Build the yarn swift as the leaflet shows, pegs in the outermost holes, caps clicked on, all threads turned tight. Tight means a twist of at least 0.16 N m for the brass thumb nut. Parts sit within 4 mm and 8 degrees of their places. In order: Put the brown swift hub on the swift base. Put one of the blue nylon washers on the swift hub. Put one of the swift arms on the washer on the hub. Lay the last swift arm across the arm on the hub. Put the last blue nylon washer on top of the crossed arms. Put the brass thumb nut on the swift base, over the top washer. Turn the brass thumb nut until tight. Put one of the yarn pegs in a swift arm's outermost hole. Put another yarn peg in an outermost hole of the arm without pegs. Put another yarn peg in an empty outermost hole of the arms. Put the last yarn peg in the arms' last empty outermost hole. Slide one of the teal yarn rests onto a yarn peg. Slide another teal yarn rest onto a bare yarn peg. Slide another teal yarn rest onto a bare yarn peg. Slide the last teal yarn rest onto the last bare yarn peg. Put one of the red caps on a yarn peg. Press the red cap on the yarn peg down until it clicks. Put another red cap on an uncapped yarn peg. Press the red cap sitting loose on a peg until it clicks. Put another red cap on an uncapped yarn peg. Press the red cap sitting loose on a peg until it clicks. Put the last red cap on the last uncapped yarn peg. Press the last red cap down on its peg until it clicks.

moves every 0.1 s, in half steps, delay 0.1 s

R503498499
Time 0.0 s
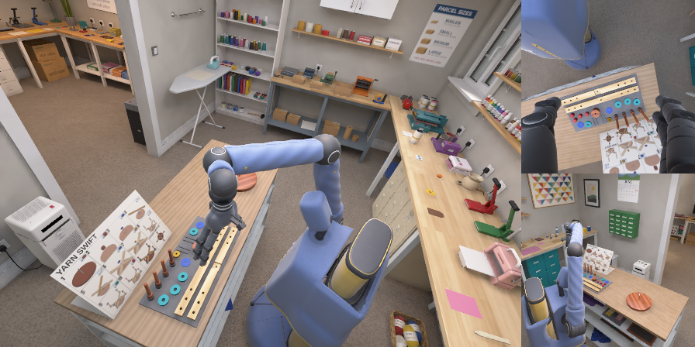C540 R489674365499600500436500423153t500408677i515590678m485590678e577621435

R503496499
R503492499e500494500
R503486499e501486498
R503478499e499480497
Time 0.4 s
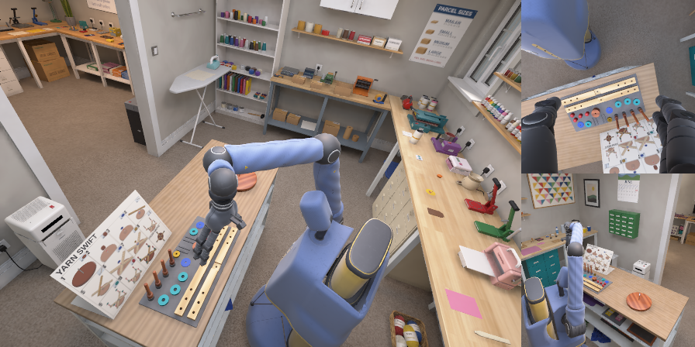C540 R489673365499600500436500423153t500408677i515590678m485590678e577620435

R501472498e498474499
R501466498e498468499
R503462499e498462499
R503454499e498458504
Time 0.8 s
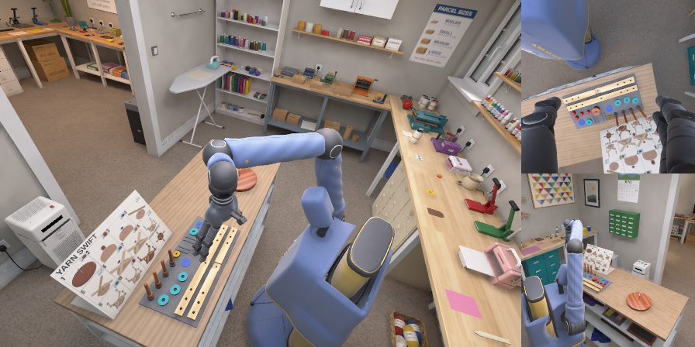C540 R489666365499600500436500423153t500408677i515590678m485590678e577613435

R503448499e494460510
R503448499e492460514
R503452499e494460508
R503454499e497460503
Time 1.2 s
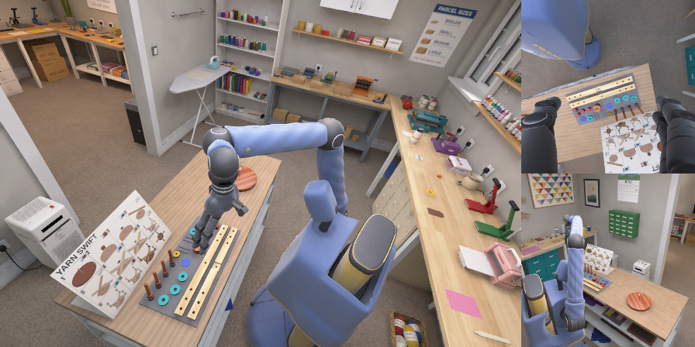C540 R489655365499600500436500423153t500408677i515590678m485590678e576604437

R503456499e498458499
R501456498e497458501
R501460498e501458498
R503458499e501458498
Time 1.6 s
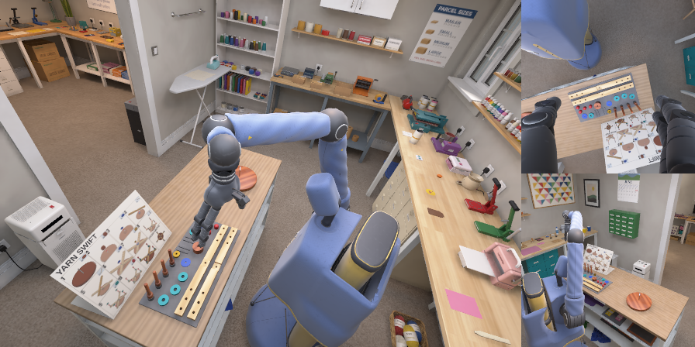C540 R489647365499600500436500423153t500408677i515590678m485590678e576597437

R503456497e500458500
R503458497e498460499
R503456499e497460503
R503458499e499460502
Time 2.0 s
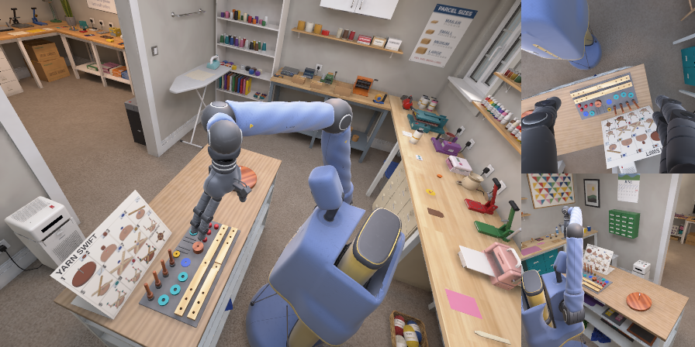C540 R489636365499600500436500423153t500408677i515590678m485590678e576585437

R503458499e500460500
R503456499e497460501
R503456499e497458501
R503458499e499458497
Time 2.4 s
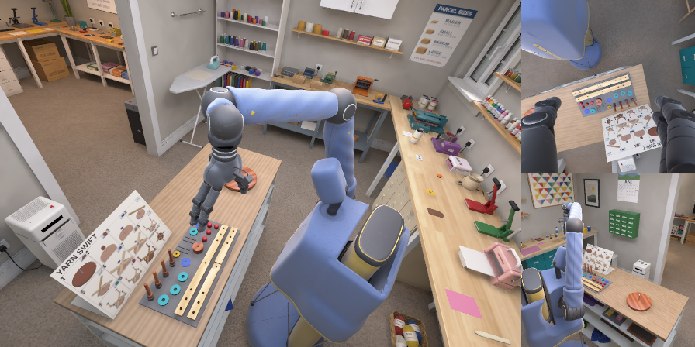C540 R489627365499600500436500423153t500408677i515590678m485590678e576576437

R501456498e498458499
R501458498e500458500
R503456499e498460504
R503456497e497460503
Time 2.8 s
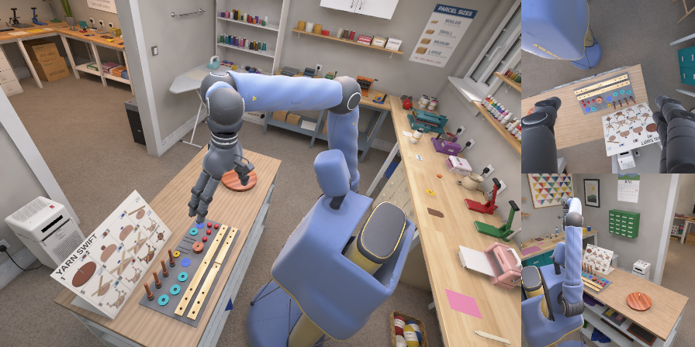C540 R489618365499600500436500423153t500408677i515590678m485590678e576567437

R503458499e498460499
R503460499e502460496
R503456497e499460502
R503458497e497460501
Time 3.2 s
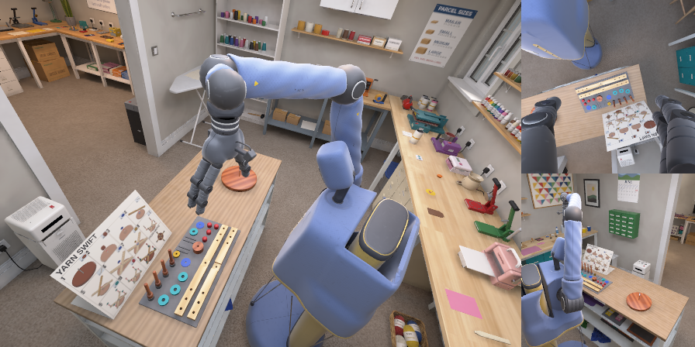C540 R489610365499600500436500423153t500408677i515590678m485590678e576560437

R503458499e497460501
R503456499e497460501
R503456499e499458502
R503458499e498460499
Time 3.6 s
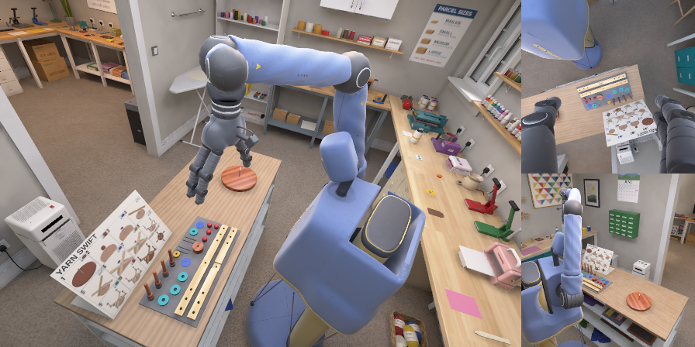C540 R489601365499600500436500423153t500408677i515590678m485590678e576551437

R503456499e497460503
R503458499e498460499
R503458499e501458498
R503456497e500458500
